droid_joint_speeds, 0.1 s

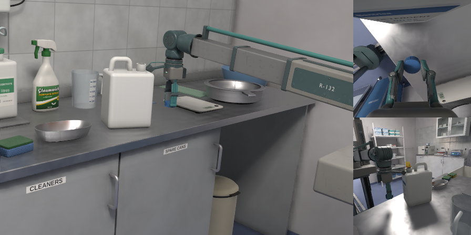R joints 0 94 179 158 0 -94 -66, 846 -3 86, 0 0 -100, 91 -42 0, 39. Torso joints 647. Camera -310 1280 498, 63 -73 -26, -73 -67 9

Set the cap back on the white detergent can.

[-0.09, 0.31, 0.033, 0.034, 0.00, -0.31, -1.05, 0.65, 0.000]
